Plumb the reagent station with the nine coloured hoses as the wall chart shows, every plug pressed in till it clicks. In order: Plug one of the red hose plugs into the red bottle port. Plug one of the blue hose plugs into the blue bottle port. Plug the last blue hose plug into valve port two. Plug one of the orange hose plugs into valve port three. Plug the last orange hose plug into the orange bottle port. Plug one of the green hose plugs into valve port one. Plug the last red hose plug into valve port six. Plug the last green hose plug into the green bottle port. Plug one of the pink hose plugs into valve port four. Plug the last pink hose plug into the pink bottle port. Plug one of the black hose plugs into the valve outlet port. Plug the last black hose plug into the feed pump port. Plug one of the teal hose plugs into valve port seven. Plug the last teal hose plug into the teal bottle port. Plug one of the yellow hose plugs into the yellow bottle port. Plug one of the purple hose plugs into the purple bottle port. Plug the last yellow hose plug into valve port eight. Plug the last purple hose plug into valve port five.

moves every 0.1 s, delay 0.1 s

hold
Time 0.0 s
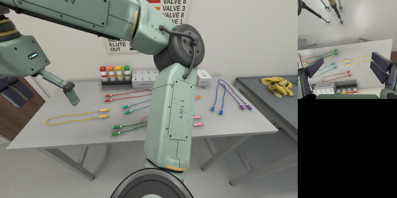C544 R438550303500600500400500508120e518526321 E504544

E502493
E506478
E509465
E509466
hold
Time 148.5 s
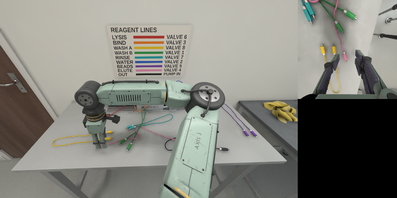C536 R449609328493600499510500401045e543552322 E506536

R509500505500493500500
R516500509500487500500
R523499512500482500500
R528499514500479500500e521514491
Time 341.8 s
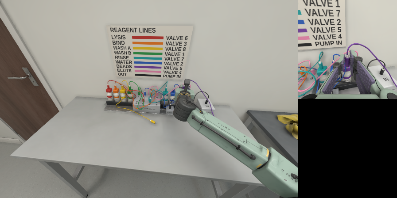C536 R552579391529512595596500471013e590584263 E506536

R506509522
R506506517
R504504511
R503502505
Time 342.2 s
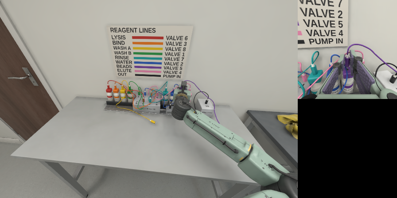C536 R553583401529509595596499471013e588588270 E506536

hold
hold
hold
hold
R502500501
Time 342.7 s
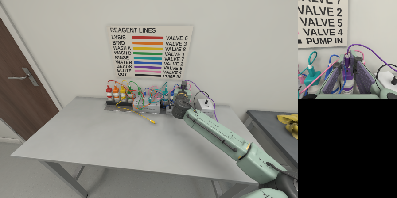C536 R554584402529509595596499471013e588588271 E506536

R505500501
R509500501
R511502501
R508505501
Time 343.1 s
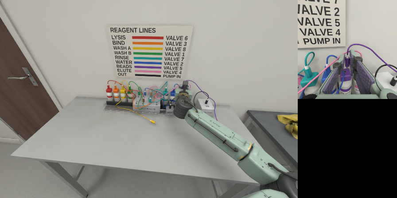C536 R557584403529509595596499471013e588588270 E506536

R503508500501500499500
R497506500
R493504499500500500500
R488501498
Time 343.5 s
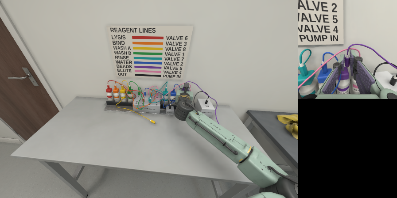C536 R557586403529508595596498471013e588590269 E506536

R486500497
R488500498
R492500499
R498500500
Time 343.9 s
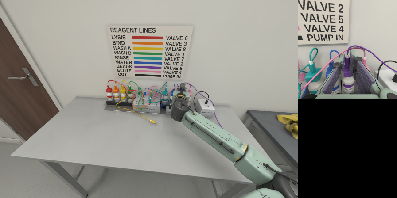C536 R553586402529508595596498471013e588590271 E506536

R504500501
R507500501
R505500501
hold
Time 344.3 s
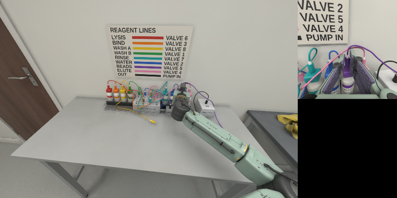C536 R554586402529508595596498471013e588590271 E506536

R501500500
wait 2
R500500500501500500500
hold
R500500500501500500500
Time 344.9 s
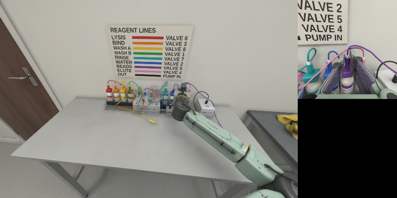C536 R554586402529508595596498471013e588591270 E506536

R500500500
R500504500
R500507500
R500508500
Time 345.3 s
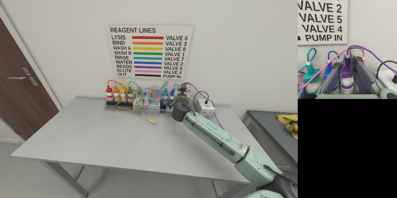C536 R554587402529507595596498471013e588592270 E506536

R500510500
R500510501
R500511501
hold
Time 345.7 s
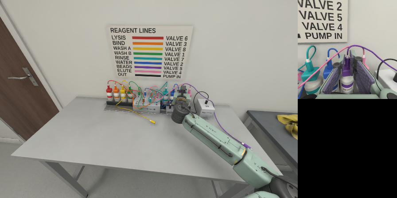C535 R554589402529505596596498471013e588594270 E506536

hold
R500502501
R500499501
R500498501
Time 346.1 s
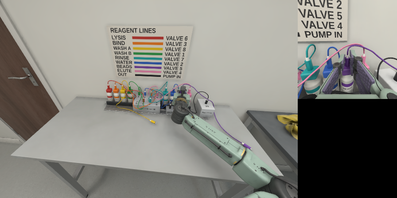C535 R554589402529506596596498471013e588594270 E506536

R500498500
hold
hold
R500499500500500500515
R500499500500500500512
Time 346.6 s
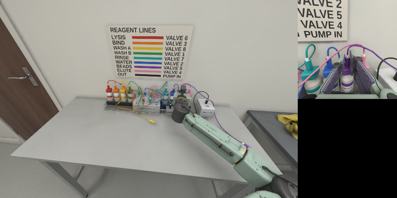C536 R554589402529507595596498471013e588593270 E506536

R500499499
R500501497
R498500492
R495499485
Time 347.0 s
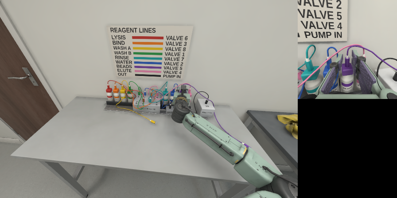C536 R554589402529507595596498471025e588593270 E506536

R494498478
R493497474498500501500
R493496471493500502500
R493494470488500503500
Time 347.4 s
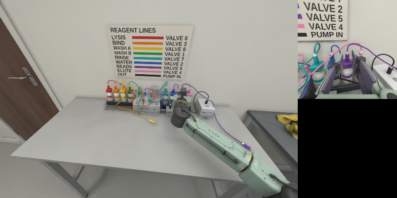C536 R552588394529508595596499471025e589592264 E506536

R494494469483500505500
R494493468479500506500
R493493468476500507500
R493493468476500507500e496454488
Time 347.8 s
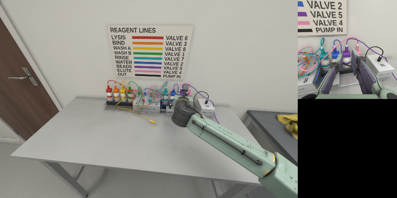C536 R549586381528530591596499471025e591577257 E506536

R493493468476500507500e495462490
R493492468476500507500
R493492468477501508500
R493492469479503510520
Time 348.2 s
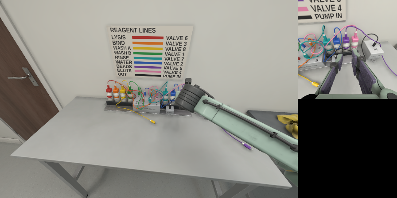C536 R546583367523561576596499471025e589560253 E506536

R492494473484510515500
R491495479490519518500e495485504
R489498485495527522500e495485504
R487500490498532523500
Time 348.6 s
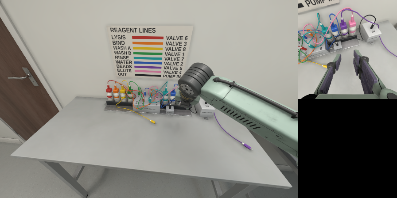C536 R543580356518580558590510458039e587553253 E506536

R485502494500535524500
R484504497500536523500e494489513
R484505500501536522500e494493518
R484506502501537521500e498504525
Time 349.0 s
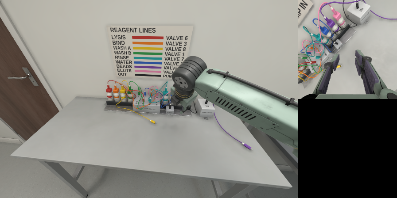C536 R537581353516585549553535422045e585548257 E506536

R484507503500537520500
R485508503500537520500
R485507503500538519500
R485507504500539518500e495503523
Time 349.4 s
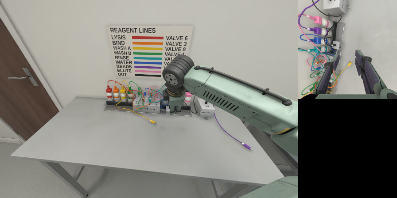C536 R530584354515589542496543410045e584548266 E506536

R486508505500538517500e494505524
R486509505500539516500
R486508505500540516500
R486508505500539515500e490491515
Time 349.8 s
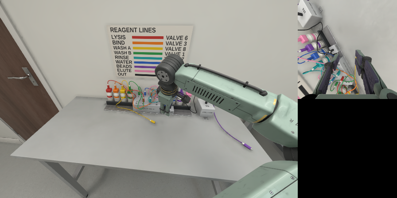C536 R524587356514593535439536429045e581548275 E506536

R487509506500539514500e492497517
R487509506500540513500e493507522
R487509506499541513500e493508522
R487510506499541512500e491501518
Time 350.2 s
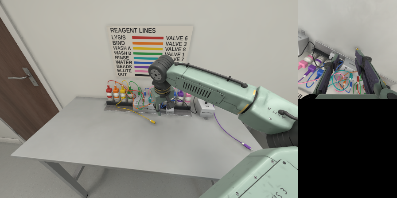C536 R519591359513595528405520475045e578548283 E506536

R488510506499540511500e490495514
R488510506499541510500e489493513
R489510507499542509500
R488511507499542509500e491509520
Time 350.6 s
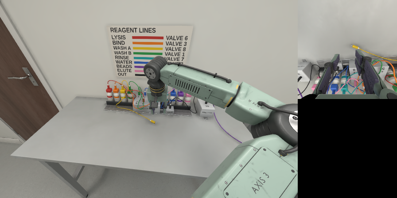C536 R514595361511598519405504532045e574547290 E506536

R489511507499541508500e493514520
R490512507498541507500e492507516
R491512507498542505500e490498513
R491512507498542505500e490497511
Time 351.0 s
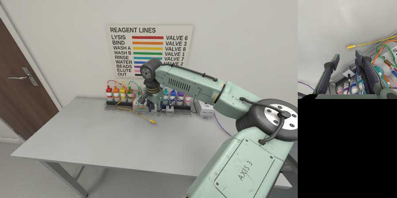C536 R509600364509599511440496580045e570550297 E506536

R492513507498542504500e490498511
R494513507498541503500e490498510
R494514507498541503500e490498510
R495514508498539502500e491499509
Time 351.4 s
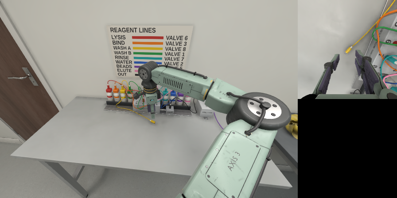C536 R506605367508600503497497600045e565548302 E506536

R497512507498532501500
R498510505499524500500
R499507503500513500500
R499504501500506500500
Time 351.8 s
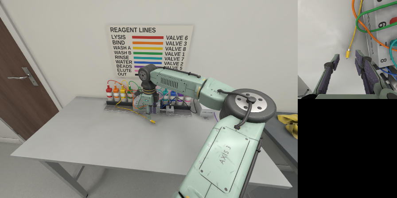C536 R505610370506600497542500591045e562548306 E506536

hold
R500500500
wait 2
R500502500500501500478
R500504501500502500500
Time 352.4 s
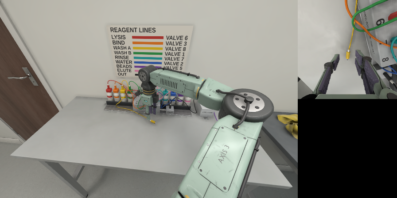C536 R504611371506600497547500588045e562549306 E506536

R501510502500505500500
R502516502500508500500
R502519502500508500500
R501519501500505500500e501503501
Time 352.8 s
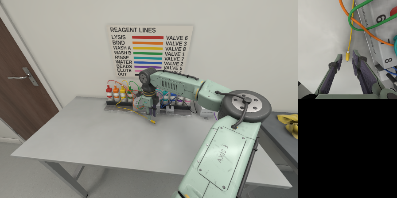C536 R505615371506600496553500585025e562550307 E506536

R500515501e500499500
R500512500e499498500
R500507500
R500504500
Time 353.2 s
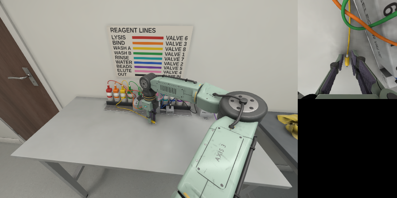C536 R505622372506600496557500582023e562551308 E506536

hold
R500500500500500500477
hold
hold
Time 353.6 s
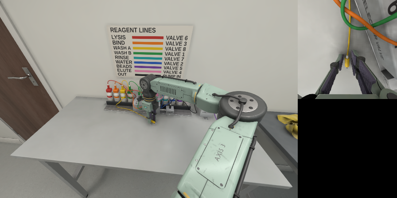C536 R505622372506600496557500582022e562551308 E506536

hold
hold
hold
R500499500
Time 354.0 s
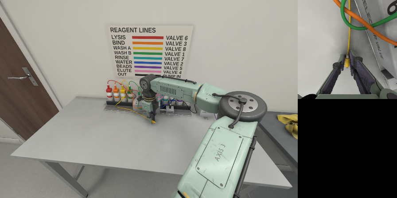C536 R505622372506600496557500582013e562551308 E506536

R500497500
R500491500
R500483499
R500477500
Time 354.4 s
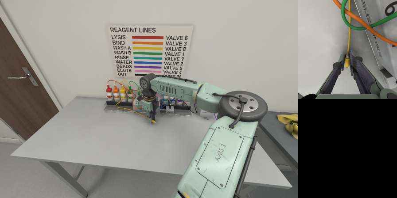C536 R505621371506600496557500582013e562551307 E506536

R500475500
R500479500e498488496
R500487500
R500494500500500500500
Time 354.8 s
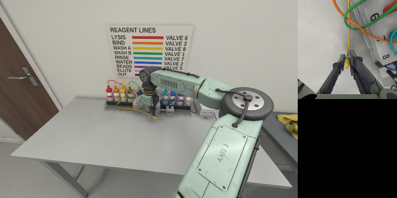C536 R505612371506600496557500582013e561547306 E506536

hold
hold
hold
R500499500
R500497500500497500500
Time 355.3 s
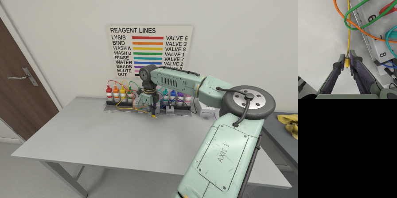C536 R505610371506600496557500582013e561546306 E506536

R500493500500490500500
R500491500500482500500
R500491500500472500500
R500491500500464500500e503504499
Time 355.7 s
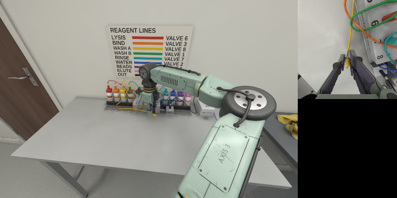C536 R505607371506600497541500591013e561546306 E506536

R500492500499460500500e503504499
R500493499499457500500e503506500
R500494499499457499500e503507500
R501494500499457499500e503507500
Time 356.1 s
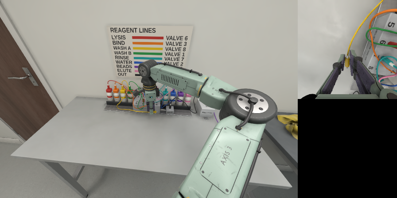C536 R505604371507600500484501599013e562548305 E506536

R501493500499456498500e503506500
R500493500499456498500e503506501
R500493500499456498500e502505501
R500493499499457498500e502505500
